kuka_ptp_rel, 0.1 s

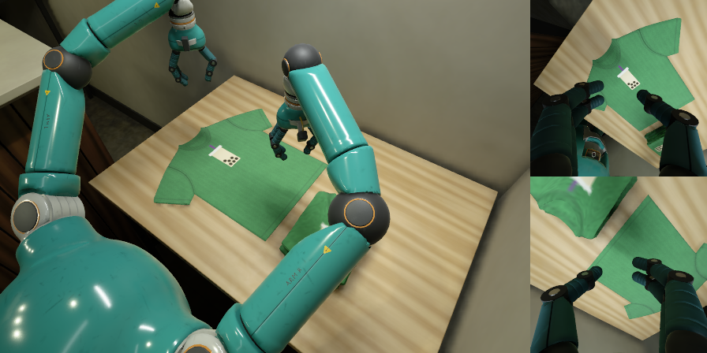R joints 144 49 -76 72 111 -108 -76, 559 -78 1006, -1 1 -100, -69 72 1, 41, tips 0 -32 145, 12 27 146, -12 27 146. L joints 157 65 -99 61 -63 110 -18, 586 270 1060, -1 0 -100, 69 -72 0, 46, tips 0 35 145, 12 -28 146, -12 -28 146. Torso joints 295. Base. Camera 92 -351 1578, 49 39 -78, 60 -80 -2

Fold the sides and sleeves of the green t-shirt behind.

R: PTP_REL {A1 -0.41, A2 -1.68, A3 -0.05, A4 -3.41, A5 -1.48, A6 -0.27, A7 -5.75}
R: GRIP(46.2)
R: SET_thumb({thumb_x 0.0, thumb_y 2.4, thumb_z 0.7})
L: PTP_REL {A1 -1.04, A2 -0.74, A3 -0.35, A4 -1.74, A5 -0.15, A6 -0.77, A7 1.76}
L: GRIP(41.7)
L: SET_thumb({thumb_x 0.0, thumb_y -3.5, thumb_z -0.3})
L: SET_index({index_x 0.0, index_y 4.8, index_z -1.0})
L: SET_middle({middle_x 0.0, middle_y 4.8, middle_z -1.0})
